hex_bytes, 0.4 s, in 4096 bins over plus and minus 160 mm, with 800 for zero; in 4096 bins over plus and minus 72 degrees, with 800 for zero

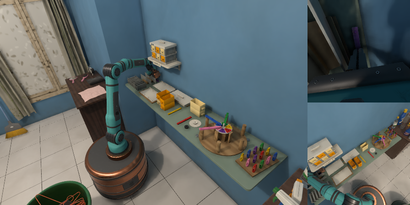R -81 842 1800, 27 95 16, 81 -31 49, 3. Base. Camera 1718, -6 55 84, 99 11 0

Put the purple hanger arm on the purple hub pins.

86D81D6D1800800800FFF800800800
